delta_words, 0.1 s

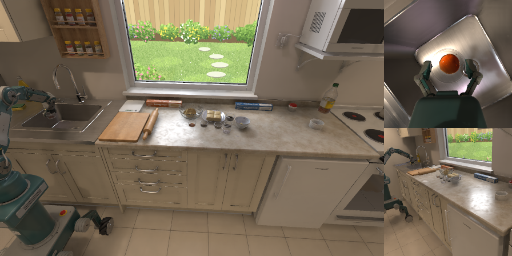R -1107 737 1257, -48 82 30, 53 0 85, 62. Base. Camera 1668, 1 56 83, 100 -1 0

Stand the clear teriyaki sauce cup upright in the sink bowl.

R down 48 away 6 tipaway 0 close 8 B500500500
